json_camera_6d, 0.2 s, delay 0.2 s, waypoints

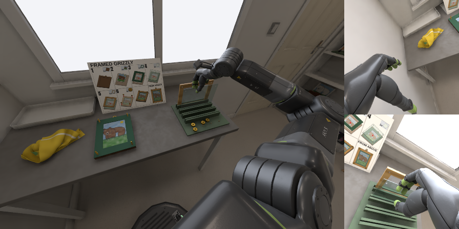R 127 -136 600, -18 63 75, -17 -78 61, 20, tips 15 29 124, 24 64 125, 6 64 125, -10 41 66, -21 39 59. L -491 197 34, -6 70 71, 59 60 -55, 96, tips 15 12 123, 21 -106 124, 4 -106 125, -13 -107 122, -28 -104 102. Base. Head -36 40. Camera 540, 6 -70 -71
{"right": {"position": [0.127, -0.136, 0.600], "rotation": [-0.970, 0.016, -0.244, -0.166, -0.775, 0.609], "gripper": 0.020, "thumb": [0.015, 0.029, 0.124], "index": [0.024, 0.064, 0.125], "middle": [0.006, 0.064, 0.125], "ring": [-0.010, 0.041, 0.066], "little": [-0.021, 0.039, 0.059]}, "left": {"position": [-0.491, 0.197, 0.034], "rotation": [0.808, -0.384, 0.447, 0.586, 0.598, -0.547], "gripper": 0.096, "thumb": [0.015, 0.012, 0.123], "index": [0.021, -0.106, 0.124], "middle": [0.004, -0.106, 0.125], "ring": [-0.013, -0.107, 0.122], "little": [-0.028, -0.104, 0.102]}, "base": [0.000, 0.000, 0.000], "head": [-0.630, 0.707]}

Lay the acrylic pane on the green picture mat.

{"right": {"position": [0.176, -0.176, 0.646], "rotation": [-0.936, 0.202, -0.289, -0.325, -0.812, 0.484], "gripper": 0.020, "thumb": [0.015, 0.029, 0.124], "index": [0.024, 0.064, 0.125], "middle": [0.006, 0.065, 0.125], "ring": [-0.010, 0.041, 0.065], "little": [-0.021, 0.039, 0.060]}, "left": {"position": [-0.491, 0.196, 0.035], "rotation": [0.808, -0.383, 0.447, 0.586, 0.597, -0.547], "gripper": 0.096, "thumb": [0.015, 0.012, 0.123], "index": [0.021, -0.106, 0.124], "middle": [0.004, -0.106, 0.125], "ring": [-0.013, -0.107, 0.122], "little": [-0.028, -0.104, 0.102]}, "base": [0.000, 0.001, 0.001], "head": [-0.627, 0.706]}
